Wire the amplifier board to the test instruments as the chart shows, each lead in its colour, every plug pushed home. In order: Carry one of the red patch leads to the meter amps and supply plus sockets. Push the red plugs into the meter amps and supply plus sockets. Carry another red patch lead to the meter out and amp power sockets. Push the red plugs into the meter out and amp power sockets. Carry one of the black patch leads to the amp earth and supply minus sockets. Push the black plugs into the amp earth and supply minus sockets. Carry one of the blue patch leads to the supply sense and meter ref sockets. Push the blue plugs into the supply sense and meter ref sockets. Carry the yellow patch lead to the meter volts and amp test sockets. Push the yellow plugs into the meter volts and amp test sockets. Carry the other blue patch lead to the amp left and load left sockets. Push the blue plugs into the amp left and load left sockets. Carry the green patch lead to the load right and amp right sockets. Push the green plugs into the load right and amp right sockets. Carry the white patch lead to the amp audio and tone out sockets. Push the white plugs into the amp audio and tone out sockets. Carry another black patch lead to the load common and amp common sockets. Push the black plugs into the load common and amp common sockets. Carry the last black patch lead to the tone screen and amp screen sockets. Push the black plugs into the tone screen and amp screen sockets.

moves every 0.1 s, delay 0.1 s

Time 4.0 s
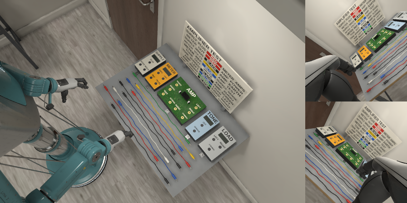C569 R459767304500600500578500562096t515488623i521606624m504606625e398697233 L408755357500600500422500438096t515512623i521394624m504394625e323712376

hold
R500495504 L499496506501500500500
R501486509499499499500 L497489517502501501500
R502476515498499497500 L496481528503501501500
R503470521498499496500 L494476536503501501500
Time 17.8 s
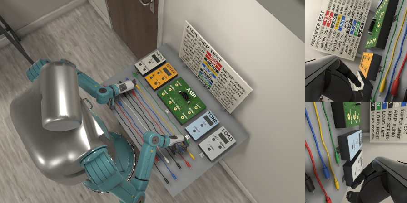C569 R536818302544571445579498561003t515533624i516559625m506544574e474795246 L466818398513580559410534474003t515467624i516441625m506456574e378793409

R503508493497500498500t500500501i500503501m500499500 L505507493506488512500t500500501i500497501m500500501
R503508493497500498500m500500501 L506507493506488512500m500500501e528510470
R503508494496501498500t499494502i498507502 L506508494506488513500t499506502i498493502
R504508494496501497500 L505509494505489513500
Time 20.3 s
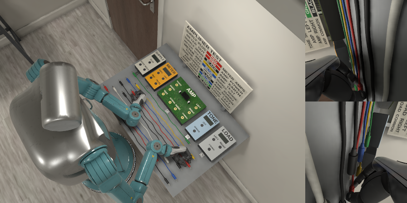C569 R543836289550553431581500559005t515532624i515561625m506544575e472795242 L469836391450553569419500441005t515468624i515439625m506456575e413795381

Rt500505500i500496500 Lt500495500i500503500
hold
Rt500505500i500495500 Lt501495500i501504500
Rt500502499i500497499 Lt500499500i500502500
Rt501506498i501493498m500500498 Lt501495498i501505498m500500499
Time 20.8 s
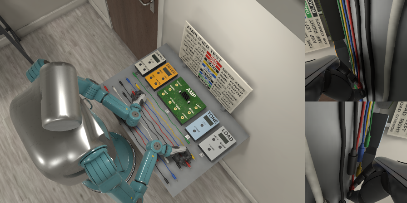C569 R543836289550553432581500559001t515535625i516559626m506544575e472795242 L469836391450553569419500441001t515464625i515440626m506456575e413795381

Rt502509497i502490497m500500497 Lt502490497i502510497m500500497
Rt501506498i501494498m500500497 Lt502487495i503514495
Rm500500497 Li502514495m500500497
Rm500500497 Lt501489496m500500497
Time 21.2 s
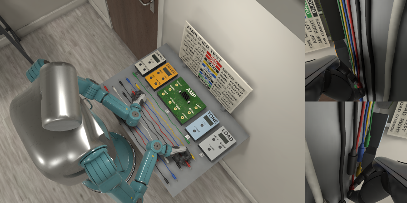C569 R543836289550553431581500559000t515536624i516558626m506544572e472795242 L469836391450553569419500441000t515462624i516441626m506456572e413795381

Rm500500497 Lm500500497
Rm500500497 Lm500500497
Rm500500497 Lm500500497
Rm500500497
R500497501501499501500 L499498500498500500500m500500497
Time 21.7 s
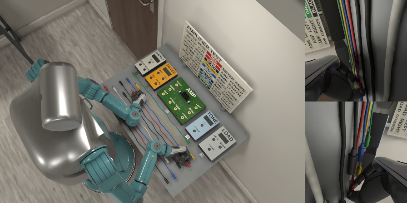C569 R543836289550553431581500559001t515536624i516558626m506544568e472795242 L469836391450553569419500441000t515462624i516441625m506456568e413795381

R500488502503499502500 L499489501497499498500e495503503
R500477505505500504500e507495495 L501478503494499496500t501493498i502510497m500500497e490505502
R499467511509501506500e510495498 L502467507491499494500t501494499i502508498m500500497e487505502
R500460517512501508500t501507498i501493498m500500499 L502461513489498492500t501493498i502509497m500499498e489504504
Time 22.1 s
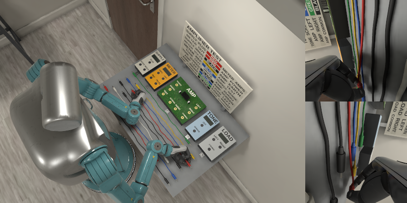C569 R543829291548559435580500559001t515536624i516558625m506545566e474793241 L470829391452560564420499441000t515463624i516441625m506455564e410797382

R499460522513501510500t501508498i502492497m500500498 L503461518487496490500t501490497i501510497e493502505
R499463527514502511500t501509498i502490497 L504463521486495490500t501488496i501511496e498500505
R499466529514502511500t501511497i502490496m500500498 L504466523486495490500t502487496i502512496e501498506
R499470531514502512500t501512496i501489496 L505470524486494490500e504497506
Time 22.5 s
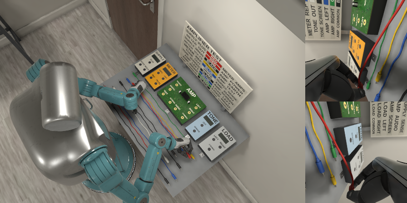C569 R542815300538575446581500558000t515536624i517558625m506545564e479794246 L471815398458576550422499437000t515463624i516442625m506455563e408797384

R499473532514503512500t501508497i501492497 L505473525486493490500i502513495e507496505
R500476533513503511500t501505498i500495498 L505476524486493490500t502488496e509495504
R499480534513503511500m500500501 L506479524486493490500e510494504
R498482535513504511500 L506482524487492491500t502489496i501511496
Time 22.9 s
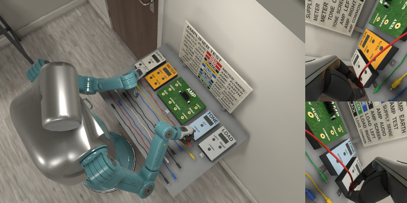C569 R541804314522590462583503555001t515536624i516558625m506545563e485795262 L473804407467590528428496430000t515463624i517442625m506455563e410796386

R498485536513504511500i501495499m500500502 L506485525487492491500t501493498i500507498
R497487537513503511500 L506488525487492490500t501495498i500505498e509492512
R495490539513503511500e510491529 L506490524486491490500m500501501e507492514
R494492542513504510500e515487519 L506492524486491490500m500501502
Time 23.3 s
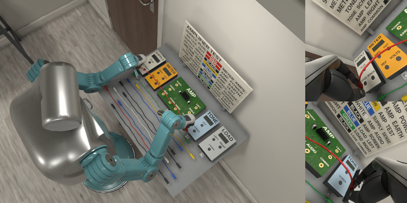C569 R539797333502598482585507552001t515536624i516559625m506545565e490792282 L477797418480598503437490423001t515464624i516441625m506455563e416792391

R493494544513504510500t501506499i501493498e517485514 L507494524487492489500e504493511
R491496546513503511500t501508498i501491497m500500499e516486513 L507496523487493489500e499494517
R489497549513502511500t501509498i501490497e514486513 L507498523488493489500e496495519
R487499551513502510500t501510497i502489496m500500498e512487513 L507499522488494489500e495496517
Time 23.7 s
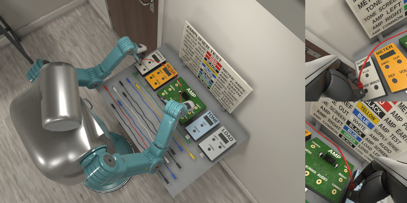C569 R534794353486599500586512549000t515536624i516558625m506545565e497785288 L480795427497598481444482419000t515464624i516441625m506456565e416789397

R486500551513501509500t501512496i502488496e510487512 L507499520489495489500e494496515
R485500550513500508500e510486512 L507500518491496490500e492497514
R484501550512500507500e510485512 L508501515493498490500e491497514
R483502550511499507500i502488495e509485514 L508502513494499490500e490498513
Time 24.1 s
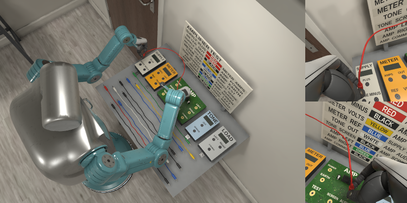C569 R528794373474595516585515550000t515536624i516558625m506545563e500781293 L484795434511594468447478418000t515464624i516441625m506456565e414787402

R482502550510498505500e507484517 L508502512494501490500e489498513
R480504549510497504500e499489521 L508503510496502491500e488499512
R479506549510496503500e490495525 L508505509498504491500t501493498i501507498e487500511
R478510548510495502500 L507510507499506491500t501494499e485502507
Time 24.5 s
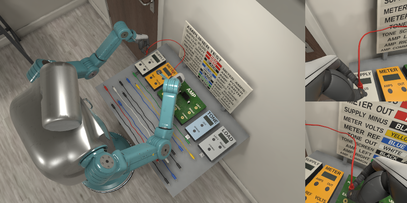C569 R519795397465589529582515555000t515536624i516558625m506545563e501774304 L488795440525588460442480421000t515464624i516441625m506456565e408786409

R478515547509493499500 L506516506501507490500e485506501
R478523542509493497500 L504523504503508490500t501493498i501508498
R481532534508493496500e490499514 L502531502505509490500t501491497i501509497m500500499
R485536524507494496500e498496507 L501534501506508491500t501492498i501508498
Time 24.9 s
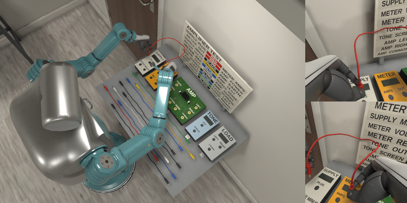C569 R509802417462585536576507564000t515536624i516558625m506545563e495773313 L491803442532585459431491428000t515463624i516441625m506456565e402790408

R493532512505496496500e500498502 L501532500504505494500i501509497m500499498
R497525504e500500500 L500523500502502497500i501508497
R499513501t501510497i502490497 L500512499t501494498i501507498
R500504500t501506498i501494498 L500503500t501494498i501505498m500500501
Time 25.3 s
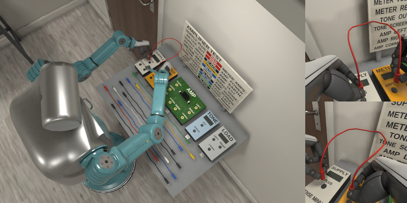C569 R506814422463585539573501568000t515536624i516558625m506545563e495772314 L491815442535585461426499432000t515464625i516442625m506455563e398792405

Rt501504499i501495499
Rm500500501 Lt501495498m500501502
hold
Rm500500502
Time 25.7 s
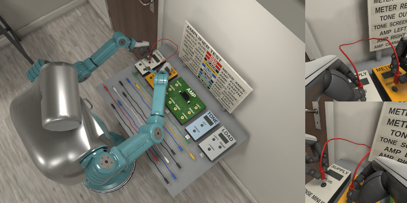C569 R506815422464585539573500568001t515536624i516558626m506545563e495772314 L491815442536585461426500432000t515464624i516441625m507455564e398793405

hold
hold
hold
hold
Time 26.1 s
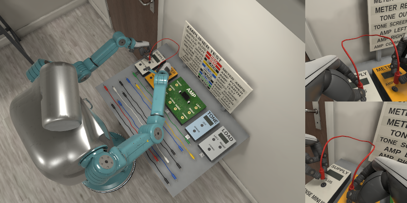C569 R506815422464585539573500568001t515536624i516558626m506545565e495772314 L491815442536585461427500432000t515464624i516441625m507456565e398793405

hold
hold
hold
hold
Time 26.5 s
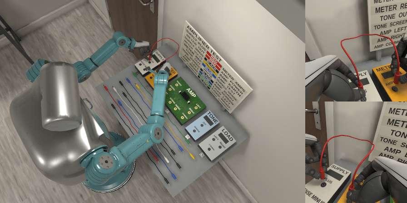C569 R506815422464585539573500568001t515536624i516558626m506545565e495772314 L491815442536585461427500432000t515464624i516441625m507456565e398793405

hold
hold
R500504500501500498500 L500504499501500500500
R499507499 L500507498502500499500
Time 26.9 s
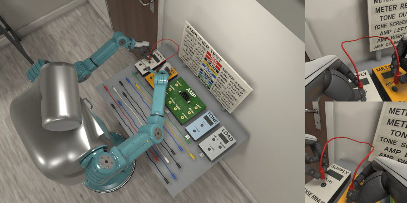C569 R506815422464585539573500568001t515536624i516558626m506545565e495772314 L491815442536585461427500432000t515464624i516441625m507456565e398793405

R500508499 L500508498
R500506500500500499500 L500506499
R500506500 L500506500
R500506500e502498500 L500505500
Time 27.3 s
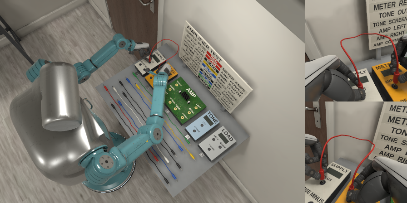C569 R507818421466585540573498568001t515536624i516558626m506545565e494773313 L491818442536585462426501432000t515464624i516441625m507456565e397794403

L500503500
L500502500
hold
R500501500
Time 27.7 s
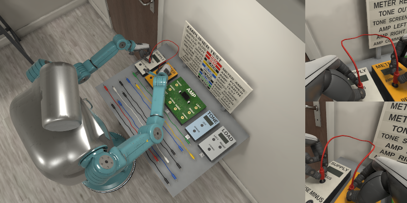C569 R507819421466585540573498568001t516536624i516558626m506545565e494773314 L491820442537585462427502432000t516464624i516441625m507456565e397794403

hold
Rt500507498i500493498 Lt500492498i501508498
R500504500t501509497i501491497m500500499 L500504500t501487496i502513496
R500507501e501498501 L500507500t501483494i503517494m500500499
R499507501t501512496i502489496m500500498e502497501 L500507499t501481493i503519492
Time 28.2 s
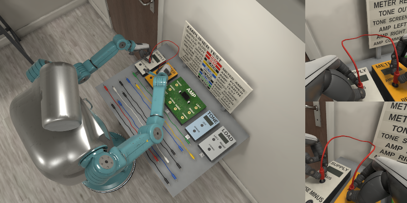C569 R507819421466585540573498568000t516536624i516558625m507545565e494773314 L491820442537585462427502432000t516463624i516442625m507456565e397794403

R500506500t500513496i502487495e502497500 L500506500t501479492i503521491
Rt500515495i502485494 Lt502479492m500499499
Rt501518494i503483493 Lt502480492
Rt501520492i503481492
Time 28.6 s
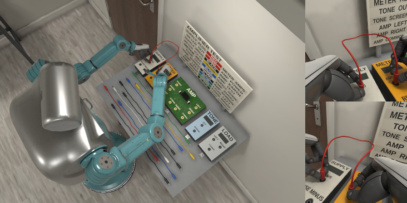C569 R506821422466585540573498568000t516537624i516557625m507545563e495772314 L491822442536585462427501432000t515462624i524443625m507455563e397794403

Ri504480491 Lt504481493i495521490
hold
Lt508483493
hold
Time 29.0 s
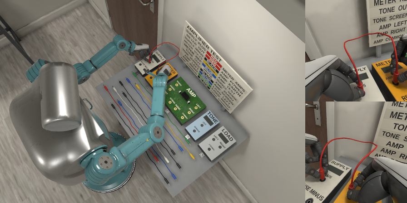C569 R506821421466585540573498568000t516537624i516557625m507545563e495772314 L491821442536585462427501432000t512462624i516442625m507455563e397794403

Lt508480492i504520491
hold
L501502499
hold
